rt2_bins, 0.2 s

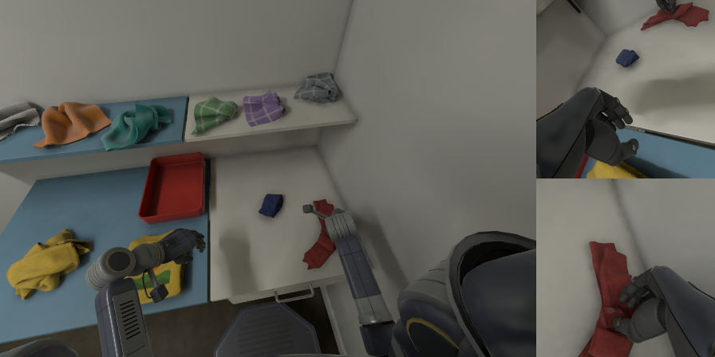R 377 -297 785, -6 5 -100, 73 -68 -8, 22, tips 15 29 125, 21 67 126, 4 66 125, -13 63 122, -28 67 109. L 349 172 851, 6 -7 -100, -64 76 -9, 23, tips 15 -28 124, 21 -66 125, 4 -66 125, -12 -66 121, -28 -68 109. Base. Head -10 52. Camera 111 -18 1490, 60 -10 -79, -17 -98 0

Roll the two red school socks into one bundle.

0 131 125 130 128 127 128 191 128 130 128 128 126 128 128 127 128 128 129 128 128 128 128 128 128 128 128 128 128 192 128 128 128 128 128 128 128 128 128 128 128 128 128 128 128 128 128 128 128 128
